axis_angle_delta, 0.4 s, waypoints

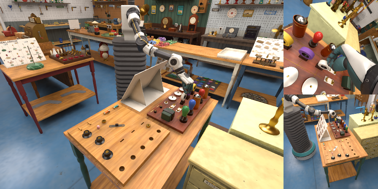R 386 -744 102, -2 -4 -100, 79 -62 1, 0, tips 15 43 123, 23 53 125, 7 53 124, -10 40 61, -21 39 55. Base. Camera 55 -1608 597, 3 86 -51, 100 -2 1

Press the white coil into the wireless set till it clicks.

position: -0.2 0.2 2.0; rotation: 0.29 0.56 0.78 0.7; gripper: 4.0; thumb: 0.0 -3.0 0.1; index: 0.0 1.6 0.0; middle: 0.0 1.6 0.2; ring: 0.0 0.1 0.5; little: -0.1 0.1 0.4
base: 0.0 0.0 0.0
